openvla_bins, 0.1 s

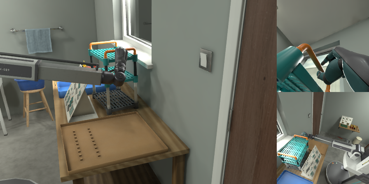R -113 -256 1572, 6 -41 91, 0 -91 -41, 5, tips 15 30 122, 15 67 123, 7 33 71, -8 29 66, -18 31 58. Base. Camera 738, -2 -93 -36

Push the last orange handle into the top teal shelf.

128 128 128 128 128 128 33 128 128 128 128 128 128 128 129 131 128 128 128 128 128 130 128 128 128
